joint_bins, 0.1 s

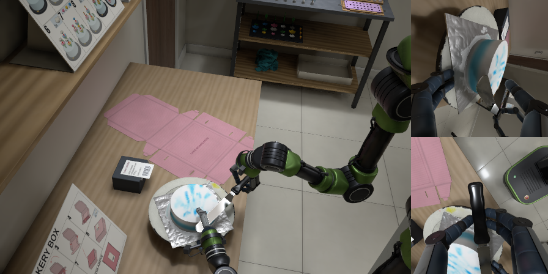R joints -18 -4 128 -36 -90 -143, 461 -183 179, 8 -12 -99, -85 50 -13, 17, tips 0 -17 145, 12 17 146, -12 17 146. L joints -2 2 90 98 -62 87, 571 2 146, 37 -76 -54, 23 -48 84, 91, tips 0 56 145, 12 -53 147, -12 -53 147. Torso joints 668. Base. Camera 487 739 1221, 9 -73 -68, -98 -17 5

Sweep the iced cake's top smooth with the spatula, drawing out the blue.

129 129 126 129 129 128 5 128 128 128 128 128 128 128 128 128 128 128 128 128 128 128 203 128 128 128 128 128 128 128 127 128 128 128 128 128
